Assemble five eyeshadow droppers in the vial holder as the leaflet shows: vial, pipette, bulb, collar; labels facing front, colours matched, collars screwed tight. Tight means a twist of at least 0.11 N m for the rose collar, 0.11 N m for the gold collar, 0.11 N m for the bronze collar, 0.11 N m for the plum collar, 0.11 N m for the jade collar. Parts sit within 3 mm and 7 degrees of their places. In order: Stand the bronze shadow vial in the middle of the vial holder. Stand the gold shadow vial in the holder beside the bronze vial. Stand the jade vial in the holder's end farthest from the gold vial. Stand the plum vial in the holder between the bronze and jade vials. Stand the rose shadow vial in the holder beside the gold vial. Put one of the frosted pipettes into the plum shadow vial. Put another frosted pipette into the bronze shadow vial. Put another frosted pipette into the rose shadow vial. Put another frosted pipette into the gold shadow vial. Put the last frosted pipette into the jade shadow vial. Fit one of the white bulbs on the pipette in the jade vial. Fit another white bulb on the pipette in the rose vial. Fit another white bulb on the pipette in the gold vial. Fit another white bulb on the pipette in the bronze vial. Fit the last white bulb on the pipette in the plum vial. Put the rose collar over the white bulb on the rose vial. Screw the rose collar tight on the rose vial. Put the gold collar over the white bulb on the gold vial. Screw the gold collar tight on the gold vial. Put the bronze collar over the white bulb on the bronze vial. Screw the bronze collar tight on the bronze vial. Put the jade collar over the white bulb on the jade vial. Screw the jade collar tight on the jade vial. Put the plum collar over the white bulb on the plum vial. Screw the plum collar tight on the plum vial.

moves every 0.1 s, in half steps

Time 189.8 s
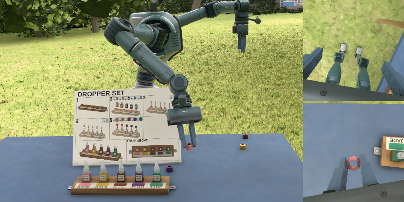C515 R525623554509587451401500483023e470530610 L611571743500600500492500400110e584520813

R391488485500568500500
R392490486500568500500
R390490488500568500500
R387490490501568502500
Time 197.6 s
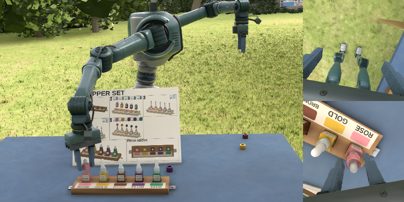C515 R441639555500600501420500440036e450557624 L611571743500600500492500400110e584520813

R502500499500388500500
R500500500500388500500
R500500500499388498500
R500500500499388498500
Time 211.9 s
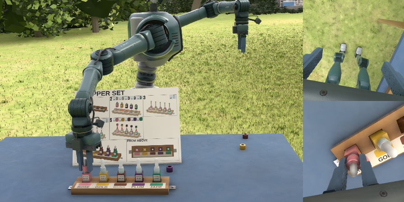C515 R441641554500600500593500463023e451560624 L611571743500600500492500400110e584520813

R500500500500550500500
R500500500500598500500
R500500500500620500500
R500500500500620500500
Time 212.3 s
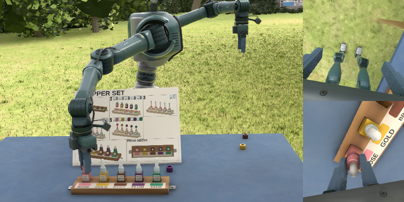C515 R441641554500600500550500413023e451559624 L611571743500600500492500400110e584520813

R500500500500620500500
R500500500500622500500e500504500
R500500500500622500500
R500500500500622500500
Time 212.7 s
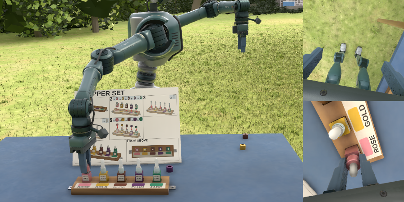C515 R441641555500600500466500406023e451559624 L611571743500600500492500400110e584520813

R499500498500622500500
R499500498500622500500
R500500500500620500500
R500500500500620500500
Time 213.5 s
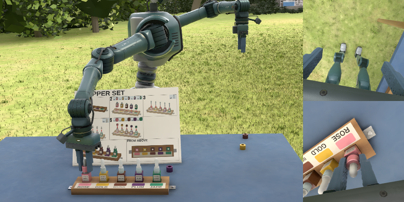C515 R441641554501600500414500551023e452558623 L611571743500600500492500400110e584520813

R500500500501622502500
R500500500501622502500
R500500500500622500500
R500500500500622500500e498502501
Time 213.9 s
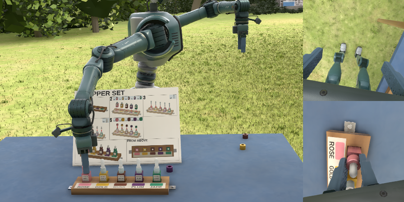C515 R441641555500600500484500599023e452556623 L611571743500600500492500400110e584520813

R500500500500622500500
R500500500500622500500
R500500500500622500500
R500500497500622500500
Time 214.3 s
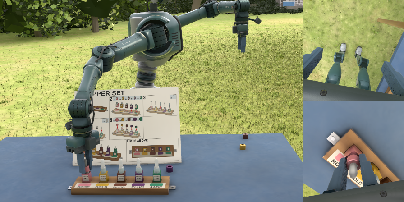C515 R441641555500600500566500575023e452556622 L611571743500600500492500400110e584520813

R500500497502620499500
R500500497500612500510
R502500499500572500508
R500500500500528500500
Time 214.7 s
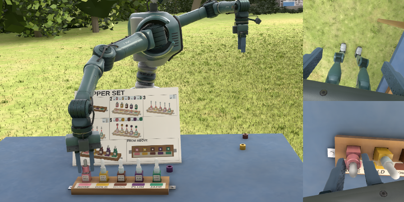C515 R441641554500600501598500521031e453555621 L611571743500600500492500400110e584520813

R498500501500506500500
hold
hold
hold
R500500500500452500500
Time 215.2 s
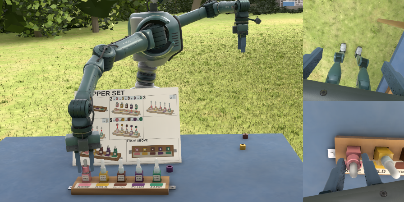C515 R441641554500600500598500520031e453555621 L611571743500600500492500400110e584520813

R500500500500406500500
R500500500500386500500
R500500500500384500500
R500500500499382498500e497508505
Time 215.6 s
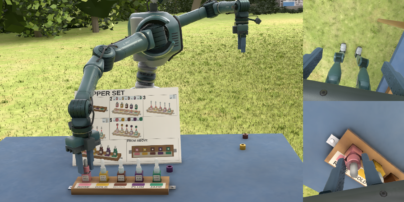C515 R441641554500600501559500581031e453556622 L611571743500600500492500400110e584520813

R500500500499384498500
R500500500500384500500
R500500500498382501500
R502500499497382500500
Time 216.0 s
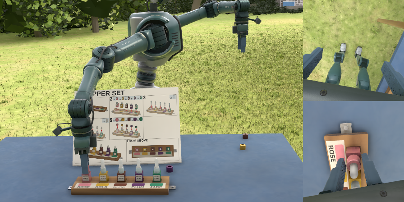C515 R441641554500600500479500598031e452557622 L611571743500600500492500400110e584520813

R500500500500384500500
R500500500500384500500e500510503
R500500500500384500500
R498500501500384500500
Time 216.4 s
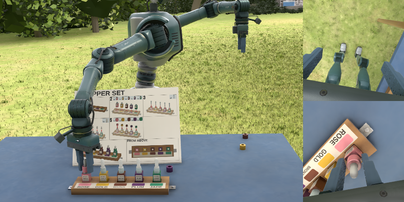C515 R441641554500600500413500549031e452558623 L611571743500600500492500400110e584520813

R498500501500384500500
R500502500499382498500
R500502500499392498483
R500500500500430500500
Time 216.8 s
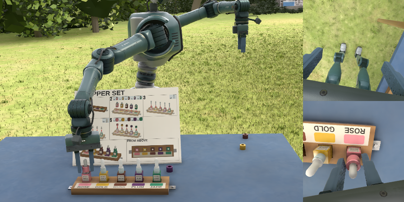C515 R440641554500600501402500478031e452559623 L611571743500600500492500400110e584520813

hold
R500500500500496500500
hold
hold
R500500500500544500500
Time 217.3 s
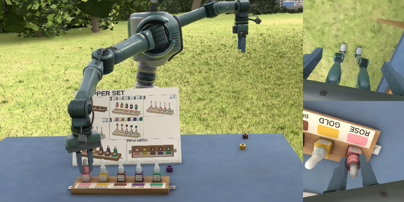C515 R440641554500600501409500458023e452559623 L611571743500600500492500400110e584520813

R500500500500588500500
R500500500500610500500e498500501
R500500500500610500500
R499500498501610502500
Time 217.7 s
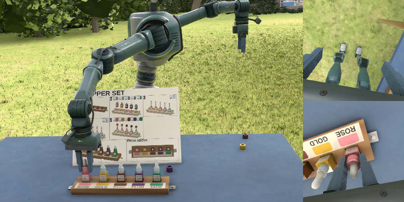C515 R441642555501600500404501527023e452558623 L611571743500600500492500400110e584520813

R499500498501612502500
R499500498501612502500
R500500500498610501500
R500500500498610501500e494500502
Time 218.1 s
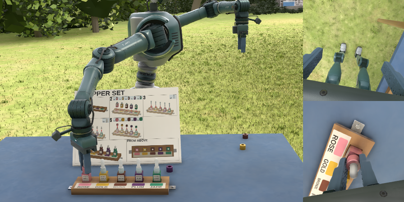C515 R441642554500600500452500588023e452557622 L611571743500600500492500400110e584520813

R500500500500612500500
R499500498502612499500
R499500498500608500500
R500500500501596502500
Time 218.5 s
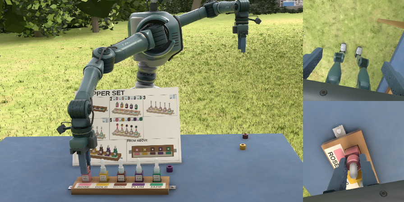C515 R441642554500600500529500596023e452557622 L611571743500600500492500400110e584520813

R500500500500580500500
R500500500500562500500
R499500498500548500500
R500500497500528500500
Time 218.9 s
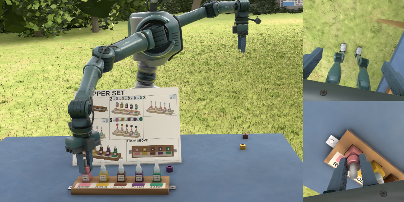C515 R440642555500600500570500572023e452556622 L611571743500600500492500400110e584520813

hold
hold
R502500499500500500513
hold
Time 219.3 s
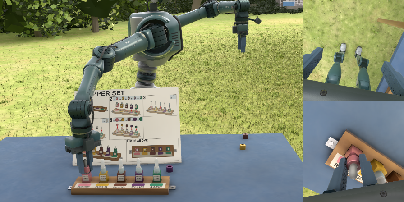C515 R440642555500600501573499568024e453556622 L611571743500600500492500400110e584520813

hold
hold
R500496500500500500506
R500474500
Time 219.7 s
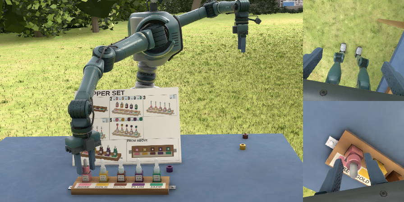C515 R441642554500600501573499568042e453556622 L611571743500600500492500400110e584520813

R500450500
R503428500500496500500
R510420502500488500500e477444516
R525430505500480500500e479450518
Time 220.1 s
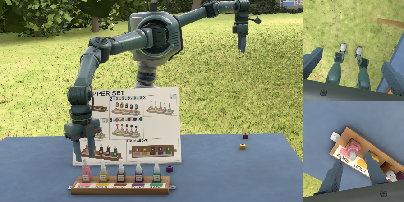C515 R441628555500600501571500571042e449546624 L611571743500600500492500400110e584520813

R548450507500472500500
R576468512500458500500
R597480516500444500500
R605490519500432500500e503480497
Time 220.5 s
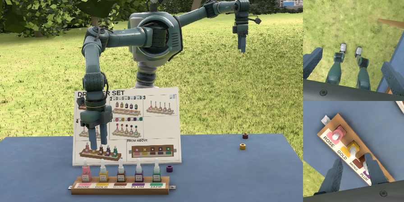C515 R456620557499600500547500588042e447537626 L611571743500600500492500400110e584520813

R605500519500426500500e506492495
R602506522500422500500e508498494
R597508525500420500500
R591508531502418499500
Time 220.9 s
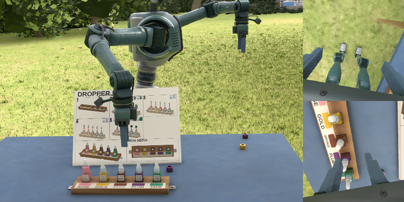C515 R477621561499600500493500600042e449536624 L611571743500600500492500400110e584520813

R587510532502418499500
R581512534500418500500e514508486
R579512535500416500500
R575512536500416500500
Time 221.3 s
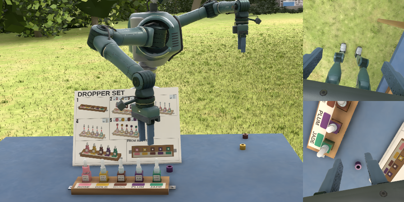C515 R495623569499600500437500578042e452536621 L611571743500600500492500400110e584520813

R573512538500416500500e520502483
R572514539500416500500e521506482
R570514540500414500500e520508483
R569514541500414500500e527504480
